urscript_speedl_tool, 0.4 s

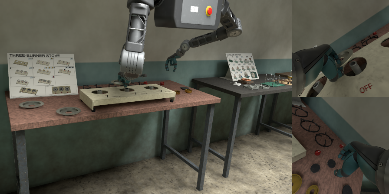R 215 315 1935, 0 100 0, -74 0 67, 45, tips 15 17 124, 24 76 126, 6 77 126, -10 40 66. L -122 376 1575, -18 88 44, 43 47 -77, 0, tips 18 -38 106, 20 -51 106, 6 -44 63, -10 -43 56. Base. Camera 490, 2 27 96, 100 -6 0

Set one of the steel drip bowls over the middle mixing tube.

speedl(in_tool([0.000, 0.000, 0.000, 0.00, 0.00, 0.00]), a=5) # right
rq_move(137) # right
set_thumb([0.000, 0.000, 0.000]) # right
set_index([0.000, 0.000, 0.000]) # right
set_middle([0.000, 0.000, 0.000]) # right
set_ring([0.000, 0.000, 0.000]) # right
speedl(in_tool([0.053, 0.037, 0.037, -0.03, 0.13, 0.26]), a=5) # left
rq_move(255) # left
set_thumb([-0.001, -0.001, 0.003]) # left
set_index([0.000, 0.003, -0.003]) # left
set_middle([0.000, 0.000, 0.000]) # left
set_ring([0.000, 0.000, 0.000]) # left
set_base([0.000, 0.000, 0.000])
